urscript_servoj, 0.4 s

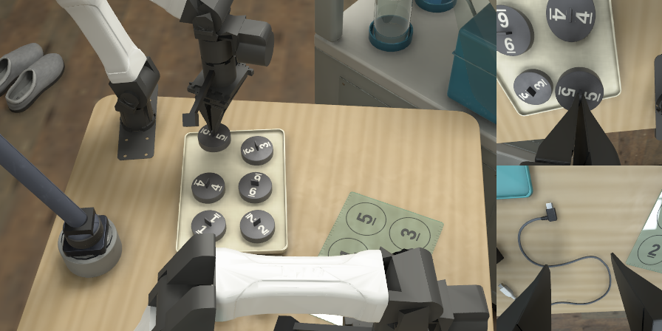R joints 0 30 69 85 89 1, 401 -294 846, -7 2 -100, 1 100 2, 75. L joints 18 -18 131 68 89 80, 216 199 804, -1 -2 -100, -88 48 0, 3. Camera 325 -704 1828, -4 62 -78, 100 -3 -7
servoj([0.0042, 0.5154, 1.2073, 1.4861, 1.5503, 0.0165]) # right
rq_move(0) # right
servoj([0.3197, -0.3146, 2.2777, 1.1804, 1.5504, 1.3917]) # left
rq_move(246) # left

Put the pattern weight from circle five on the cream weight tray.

servoj([0.3182, -0.3255, 2.3075, 1.1536, 1.5504, 1.3899]) # left
rq_move(255) # left
